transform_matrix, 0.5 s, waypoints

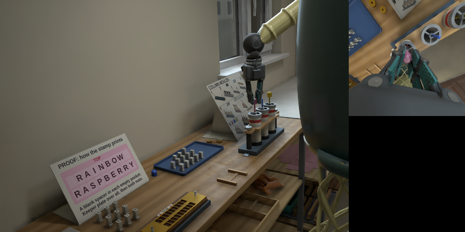R 628 -305 225, 0 0 -100, -56 -83 0, 18. Camera -252 756 558, 78 -56 -27, -60 -79 -8
matrix: 0.830 -0.558 0.000 0.628 -0.558 -0.830 0.001 -0.305 -0.001 -0.001 -1.000 0.225; gripper: 0.018

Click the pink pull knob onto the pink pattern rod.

matrix: 0.831 -0.557 -0.001 0.627 -0.557 -0.831 0.001 -0.305 -0.001 -0.001 -1.000 0.217; gripper: 0.033
